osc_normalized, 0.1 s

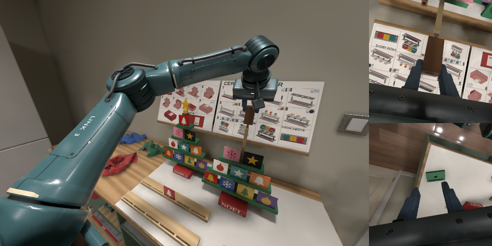R 337 -313 258, 15 10 -98, -51 86 1, 42. L 610 67 477, 67 0 -74, 0 100 -1, 30. Base. Head 31 20. Camera 109 48 581, 81 48 -34, 52 -86 0

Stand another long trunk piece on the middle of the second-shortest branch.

[0.000, 0.000, 0.000, 0.000, 0.000, 0.000, 0.24, 0.000, -0.001, -0.019, 0.004, 0.002, -0.001, 0.99, 0.000, 0.000, 0.000, 0.000, 0.000]
